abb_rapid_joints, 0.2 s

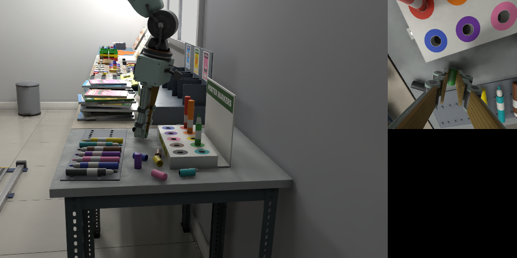R joints 11 63 77 4 50 12, 892 -147 33, -17 8 -98, -43 -90 0, 18. Torso joints 194. Base. Camera 823 -1379 388, 18 94 -27, 98 -18 4
MoveAbsJ [10.8,62.9,77.2,3.8,50.5,12.3], vmax, fine, tool0;
g_MoveTo 18.4;
Set_torso [193.7];
Set_base [0.0,0.0,0.0];

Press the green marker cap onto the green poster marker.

MoveAbsJ [10.8,58.5,83.7,3.1,41.2,11.9], vmax, fine, tool0;
g_MoveTo 0.0;
Set_base [0.1,-0.1,0.0];
